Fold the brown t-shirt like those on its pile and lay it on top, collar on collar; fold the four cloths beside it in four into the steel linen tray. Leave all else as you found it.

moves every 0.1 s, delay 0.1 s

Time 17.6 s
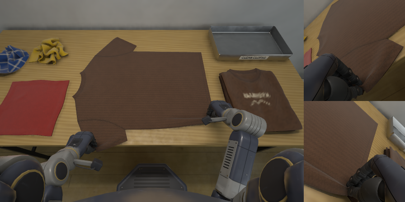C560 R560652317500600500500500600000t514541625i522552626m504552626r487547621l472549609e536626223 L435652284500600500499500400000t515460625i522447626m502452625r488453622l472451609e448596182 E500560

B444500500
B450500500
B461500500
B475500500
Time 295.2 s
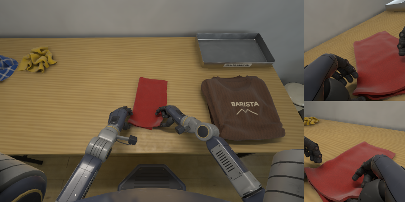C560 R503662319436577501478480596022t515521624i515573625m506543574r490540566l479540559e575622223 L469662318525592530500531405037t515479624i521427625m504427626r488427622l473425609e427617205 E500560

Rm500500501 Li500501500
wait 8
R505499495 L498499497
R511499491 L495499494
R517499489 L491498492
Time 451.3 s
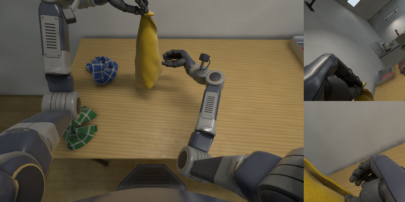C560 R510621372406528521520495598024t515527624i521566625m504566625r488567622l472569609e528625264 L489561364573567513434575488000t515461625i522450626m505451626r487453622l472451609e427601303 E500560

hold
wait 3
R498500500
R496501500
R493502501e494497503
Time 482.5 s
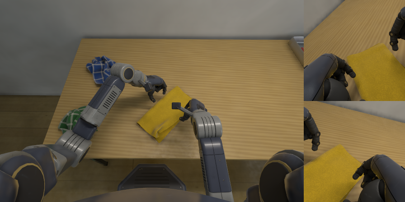C560 R529653321474595516551499586021t515521623i516571625m506543573r490540565l479539558e538623213 L505653342521595477423501436026t515482624i515426625m506456574r490460565l479461559e431623277 E500560

R490520504500506500500t500506499i500494499m500500501 L510521494500506500500t500495500i500506500m500500501
R493516503500504500500t500500501i500501500r500500501l500500501 L506516495500504500500t501481497i502519496m500500497r500500498l500499498
R496509501 L503508497t500497500i500503500m500500499r500501500l500499500
Rt500496501 Lt499504501i499493501r500500501l500500501
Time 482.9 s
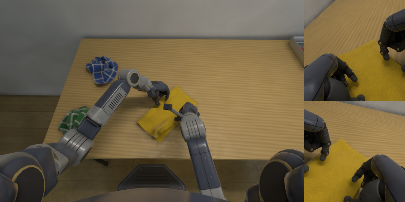C560 R526660323475595518556499583022t515521624i516572625m506543574r490540566l479539560e538623214 L508660341519595476419502442009t516471623i516438623m506457573r490460565l479460558e432623277 E500560

Lm500500502
Lt500505500
L499500499
R500501500 L499502499
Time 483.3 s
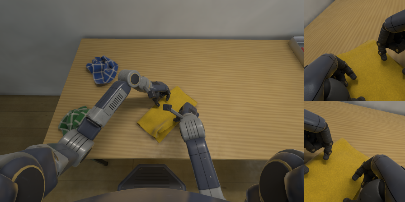C560 R526660323475595518556499583024t515519625i515574625m506543574r490540566l479539560e538623214 L508660341519595476419502441024t515480624i515426626m506457574r490459566l479461560e432623277 E500560

R500503500 L500503500
R500505500 L500505500
R499507500 L500506500
R499508500 L500508499
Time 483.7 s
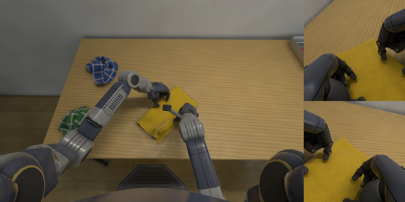C560 R526662323475595518556499583024t515519625i515574625m506543574r490540566l479539560e538623214 L508662341519595476419502441024t515480624i515426626m506457574r490459566l479461560e432623277 E500560

R499508500 L500508499
R500507500 L500506499
R500504499 L500504499
R500503499
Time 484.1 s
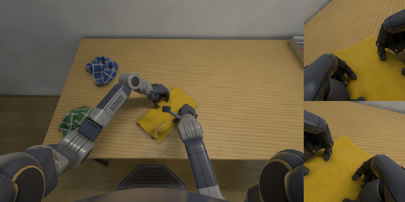C560 R526664324474595519556499583025t515519624i515574625m506543574r490540566l479539560e538623214 L508664341519595476419502441024t515480624i515426626m506457574r490459566l479461560e433623277 E500560

Ri499501500 L500503499t500500501
Rt499501500
hold
Rt500504500i500498500 Lt500497500i500504500
R500503499t500506500i500496500 Lt500494500i500506500
hold
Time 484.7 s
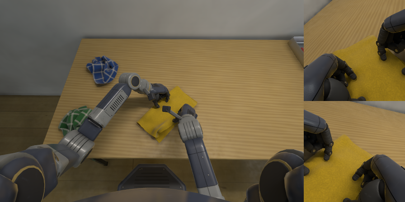C560 R526664324474595519556499583023t515520625i515573625m506543574r490540566l479539560e538623215 L508664341519595476419502441022t516480625i515428626m506457574r490459566l479461560e433623277 E500560

Rt500505500i500496500 Li500506500
Rt499505500i500495500 Lt499494500i500507500
Rt499505500 Lt499494500i500507500
Rt499506500i500495500 Lt499494499i500508499
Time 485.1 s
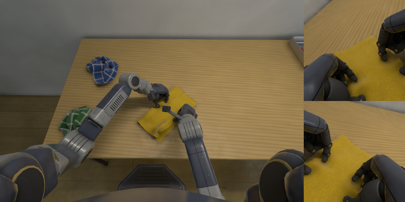C560 R526664324474595519556499583018t516524625i515570626m506543574r490540566l479539560e538623215 L508664341519595476419502441015t516475625i515433626m506457574r490459566l479461560e433623277 E500560

Rt499506500i500495500 Lt499493499i501508499
Rt499507500i500494500 Lt499493499i501508499
Rt499507499i500494499
Rt499508499i500493499 Lt498495500i500506500
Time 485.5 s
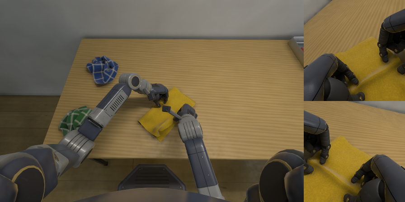C560 R526664324474595519556499583011t516529625i515565626m506543574r490540566l479539560e538623215 L508664341519595476419502441008t517471625i516440626m506457574r490459566l479461560e433623277 E500560

Rt499507499i500494500 Lt498494500i500506500
Li501507500
Rt499505500i501494500 Lt498498499i501509499
Rt499506499i501492499 Lt499499499i502510498
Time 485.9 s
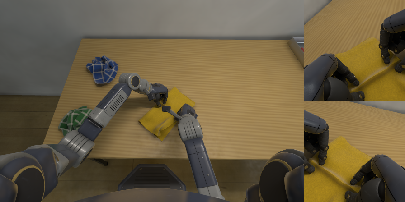C560 R526664324474595519556499583004t516533625i516561626m506543574r490540566l479539560e538623215 L508664341520595476419502441004t516469625i516444627m506457574r490459566l479461560e433623277 E500560

Ri501492499 Lt499491498i501509497
Rt498502499i500492499 Lt501476492i504521491m500500497r500500497l500500498
Rt500515495i502486495m500500499r500500499l500500499 Lt503463484i507531482
Rt501529488i505472486m500500497r500500497l500500497 Lt504457479i508536476m500500497r500500497l501500497
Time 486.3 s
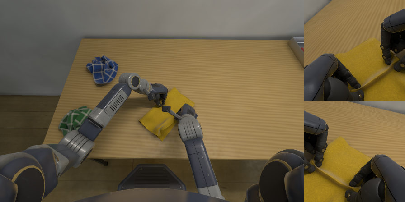C560 R526664324474595519556499583000t517535625i516556626m506543574r490540566l479539560e538623215 L508665341519595476419502441000t516467624i517451625m506457572r490459564l479461559e433623277 E500560

Rt504541479i508463477 Lm500500497r500500497l501499497
Rm500500497r500500497l501500497 Lm500500497r500500497
Rt503538480m500500497r500500497l501501498 Lm500500497r500500497l500500498
Rt503537479m500500497r500500497l501501498 Lm500500497r500500497l500500498
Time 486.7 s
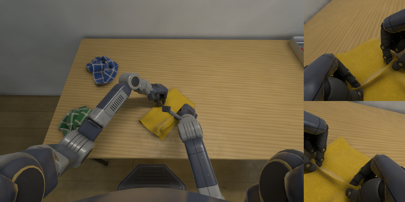C560 R526664324474595519556499583000t517538624i516555626m506544570r490540562l479540556e538623215 L508665341519595476419502441000t516465625i517450625m506457569r490460561l479460555e433623277 E500560

Rm500500497r500500497l500500498 Lm500500497l500500498
R500501498t504538479i508463477m500500497r500500497l500500498 L500500499m500500497r500499497l500499498
R501498498m500500497l500500498 L500497499m500500497l500499498
R501493498m500500497r500501497l500501498 L500492500l500499498
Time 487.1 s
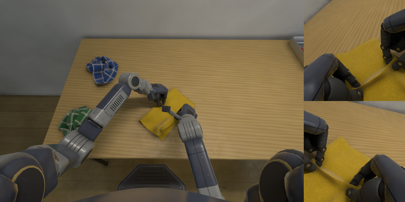C560 R526664324474595519556499583000t517539624i516555626m506544566r490540559l479540553e538623214 L508664341519595476419502441000t516465625i517450625m506456565r490459558l479459553e433623276 E500560

R500488498m500500497l500501498 L500488500m500499498r499499498
R500485499m500501498 L499484499l500499499
R500483499m500501498r500501499l500501499 L499483499m500499499r499499499
R500484499 L500484500r500499499
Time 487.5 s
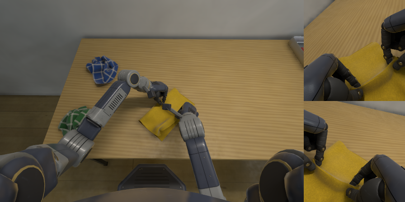C560 R526658323475595518556499583000t517539624i516555626m506545564r490541557l478541552e538624215 L508658341519595476419502441000t516465624i517450625m506455563r490458556l478458551e432623277 E500560

R500486499r499502499 L500486500e496497506
R500489499 L500489499
R500492499 L500491499r500499500
R500495499
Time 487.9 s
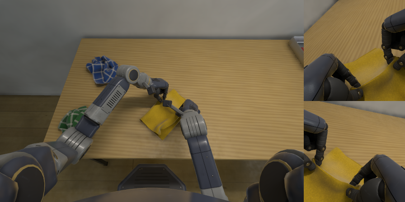C560 R526653323475595518556499583000t517539624i516555626m506545563r490542556l478542551e539624216 L508653341519595476419502441000t516465624i517450625m506455563r490457556l478458551e431622279 E500560

hold
hold
hold
R501495499500500499500 L499494499
R501489499501499499500 L499488498501499499500
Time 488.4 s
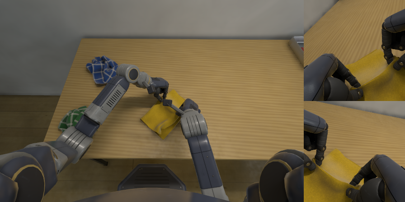C560 R526652323475595518556499583000t517539624i516555626m506545563r490542556l478542551e539625217 L508652341519595476419502441000t516465624i517450625m506455563r490457556l478458551e431622279 E500560

R501482499501498499500 L499482498502498499500
R501478499501498499500 L499478498502498499500
R501474499502498498500 L499474498502498498500
R501473500503497498500 L498473498502497498500
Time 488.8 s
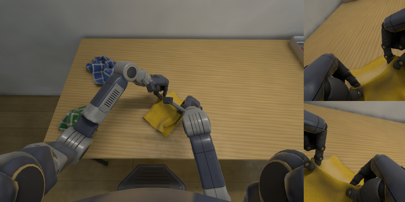C560 R526644323476595519554497584000t517539624i516555626m506545563r490542556l478542551e541626219 L508644341522595479421505439000t516465624i517450625m506455563r490457556l478458551e431622279 E500560

R500472502504495497500 L496472499503495497500
R498472504505493496500 L494472501505493496500
R496472507505491496500 L492473503506492496500
R495473511506491496500 L490473504506492496500
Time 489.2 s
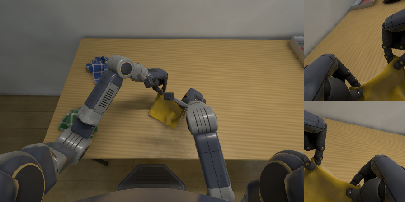C560 R526632325479595524547489588000t517539624i516555626m506545563r490542556l478542551e544628226 L506632341528595487427512433000t516464624i517450625m506455563r490457556l478458551e430623277 E500560

R494475514506491495500 L488474505506491496500
R493476515506491496500 L487476506506491496500
R493477515506490497500 L487478507506491496500
R493479515506490497500 L487479507506490497500
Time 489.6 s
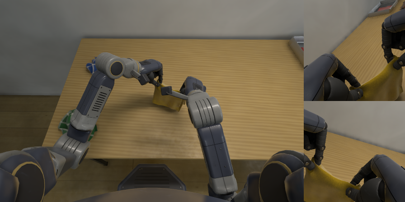C560 R523621332481594529533478592000t518539624i516555626m506545563r490542556l478542551e548630239 L501621345535594500437523426000t516464624i517450625m506455563r490457556l478458551e430624274 E500560

R492480517506490498500 L487480507505489498500
R492481518506489499500 L487481508505489498500
R491482520505489499500 L487482509505490498500
R490483521505490498500 L487483510505490499500
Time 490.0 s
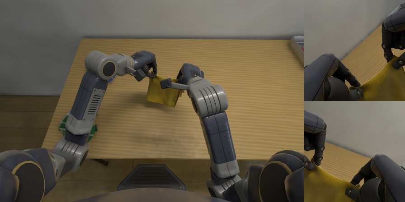C560 R519613340479592534517470594000t518539624i516555626m506545563r490542556l478542551e553630251 L496613349537592513451531419000t516464624i517449625m506455563r490457556l478458551e430624273 E500560

R490483521506490498500 L486483511505489499500e497498502
R489483521506489499500 L486484511505489498500e497499501
R489484521505490499500 L487485510505490498500
R489486520504491499500 L487486511505491499500
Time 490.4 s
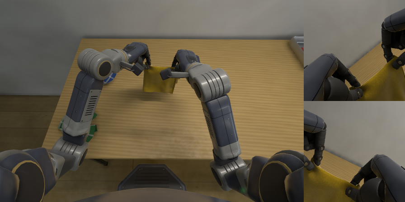C560 R515606350476590537501462593000t519540624i516555626m506545563r490542556l478542551e557627264 L490606355536590525465538414000t515464624i517449625m506455563r490457556l478458551e429624273 E500560

R489486521504491500500e511490526 L487486512504491500500
R489487521504492500500e511489524 L487487513504492500500
R490488520504493500500e507490522 L488488512504493500500
R490490517503493500500e504491518 L489490511503493500500
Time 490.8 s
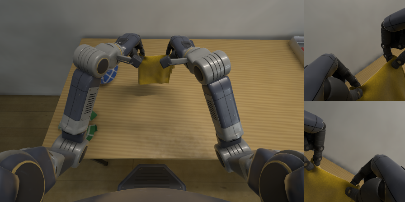C560 R510600359472588538489458590000t519540624i516555626m506545563r490542556l478542551e561623275 L484600361533588535476544413000t515464624i517449626m506455563r490457556l478458551e428623276 E500560

R492492513503495501500e503493514 L491492508502494500500
R494494509502497501500e502495509 L494494506502496500500
R497497504501498500500 L497497502
hold
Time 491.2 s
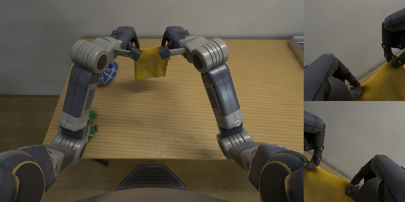C560 R506597365469587539483455588000t519540624i516555626m506545563r490542556l478542551e562620279 L481597365530586540483547413000t515464624i517449626m506455563r490457556l478458551e428622277 E500560

hold
hold
hold
hold
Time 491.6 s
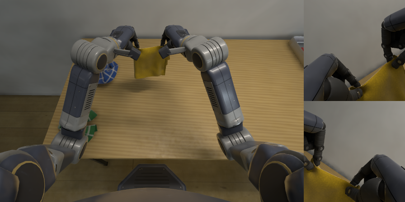C560 R506597365469587539483455587000t519540624i516555626m506545563r490542556l478542551e562620279 L480597365530586540483547413000t515464624i517449626m506455563r490457556l478458551e428622277 E500560

hold
hold
hold
B500497500
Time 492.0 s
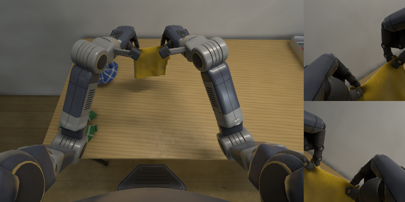C560 R506597365469587539483455587000t519540624i516555626m506545563r490542556l478542551e562620279 L480597365530586540483547413000t515464624i517449626m506455563r490457556l478458551e428622277 E500560

B500492500
B500487500
L503499499 B500483500
B500479500
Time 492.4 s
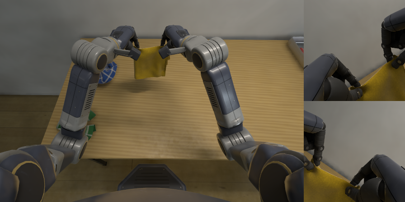C560 R506597365469587539483455587000t519540624i516555626m506545563r490542556l478542551e564620279 L481597365530586540483547413000t515464624i517449626m506455563r490457556l478458551e430622277 E500560

B501474500
B501470500
B500466500
B500463499
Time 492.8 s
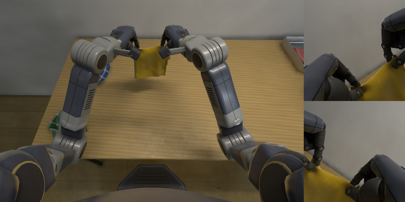C560 R506597365469587539483455587000t519540624i516555626m506545563r490542556l478542551e564620279 L481597365530586540483547413000t515464624i517449626m506455563r490457556l478458551e431622277 E500560

L501499498500500500500 B501459499
B501455500
B501451500
B501447500
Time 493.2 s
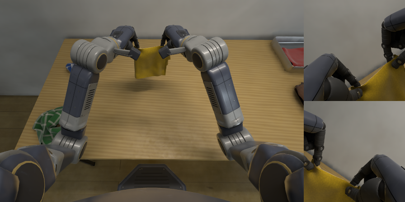C560 R506597365469587539483455587000t519540624i516555626m506545563r490542556l478542551e565620279 L481597365531586540483546413000t515464624i517449626m506455563r490457556l478458551e432622277 E500560

B501444500
B500442500
B500439499
B501437499
